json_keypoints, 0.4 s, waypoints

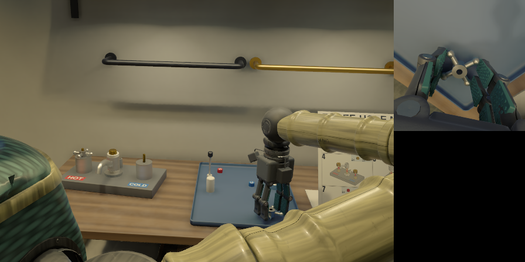R 735 -284 32, 0 0 -100, 70 -71 0, 50. Base. Camera -203 -393 536, 90 31 -30, 33 -94 2
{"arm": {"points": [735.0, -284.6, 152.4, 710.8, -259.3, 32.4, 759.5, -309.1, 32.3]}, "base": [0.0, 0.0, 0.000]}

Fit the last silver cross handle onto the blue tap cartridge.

{"arm": {"points": [739.8, -236.7, 196.7, 717.8, -216.0, 76.7, 760.8, -258.0, 76.6]}}
